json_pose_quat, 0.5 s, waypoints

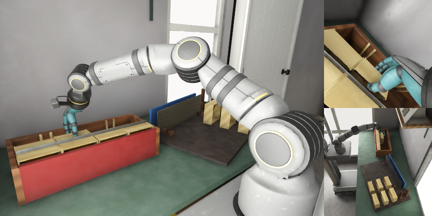R 620 224 125, -11 3 -99, 99 1 -11, 38, tips 13 14 105, 20 65 106, 5 64 105. Base. Camera -75 408 428, 74 -60 -30, -63 -78 2
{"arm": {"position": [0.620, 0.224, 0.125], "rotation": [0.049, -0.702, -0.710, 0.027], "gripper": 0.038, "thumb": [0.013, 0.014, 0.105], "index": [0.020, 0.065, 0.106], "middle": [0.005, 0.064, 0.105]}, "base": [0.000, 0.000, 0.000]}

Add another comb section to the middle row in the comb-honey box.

{"arm": {"position": [0.620, 0.223, 0.125], "rotation": [0.050, -0.702, -0.710, 0.028], "gripper": 0.043, "thumb": [0.013, 0.011, 0.105], "index": [0.020, 0.067, 0.106], "middle": [0.005, 0.067, 0.106]}}
